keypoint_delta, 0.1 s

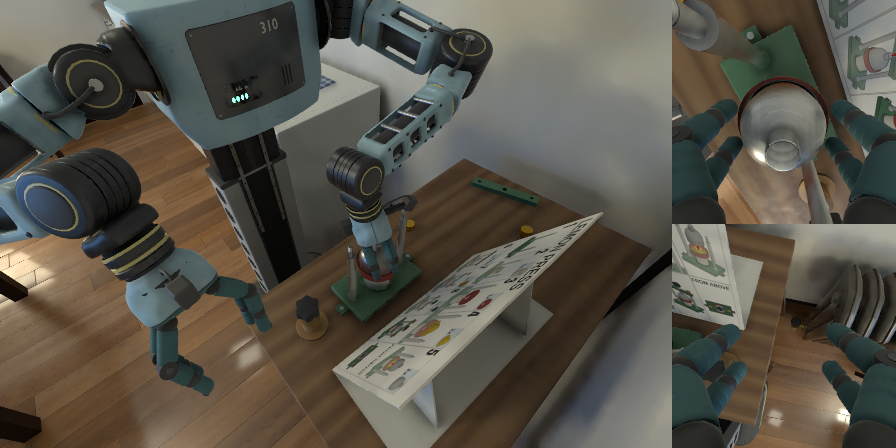R -156 360 144, 39 86 -31, -62 0 -78, 69, tips 19 -43 131, 19 42 131, -19 43 131, -19 -42 131. L 48 508 386, 18 98 5, 23 0 -97, 75, tips 19 46 131, 19 -46 131, -19 -46 131, -19 46 131. Base. Camera 620, -5 73 68, 100 7 0

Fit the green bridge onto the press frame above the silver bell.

R500500500497500497503500504t500500500i500501500m500500500r500499500 L500490500501501495499501504t500500500i500499500m500501500r500501500 B500500500
